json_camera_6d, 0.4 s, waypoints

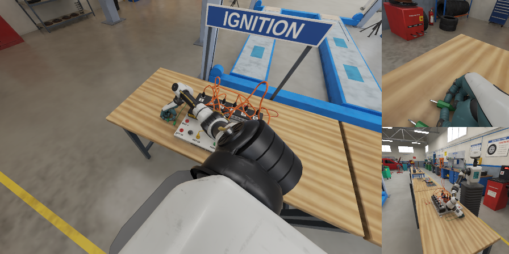R -148 -38 829, -7 88 47, -99 -11 6, 1, tips 17 34 105, 19 57 107, 6 44 71, -10 40 63, -21 39 57. Base. Head -50 55. Camera 664, 2 -56 -83
{"arm": {"position": [-0.148, -0.038, 0.829], "rotation": [-0.103, 0.464, -0.880, -0.992, -0.108, 0.059], "gripper": 0.001, "thumb": [0.017, 0.034, 0.105], "index": [0.019, 0.057, 0.107], "middle": [0.006, 0.044, 0.071], "ring": [-0.010, 0.040, 0.063], "little": [-0.021, 0.039, 0.057]}, "base": [0.000, 0.000, 0.000], "head": [-0.871, 0.961]}

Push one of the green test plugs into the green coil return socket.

{"arm": {"position": [-0.150, -0.042, 0.824], "rotation": [-0.102, 0.464, -0.880, -0.992, -0.108, 0.058], "gripper": 0.000, "thumb": [0.018, 0.038, 0.104], "index": [0.019, 0.052, 0.105], "middle": [0.006, 0.044, 0.066], "ring": [-0.010, 0.040, 0.059], "little": [-0.021, 0.040, 0.053]}, "base": [0.000, 0.000, 0.000], "head": [-0.871, 0.961]}
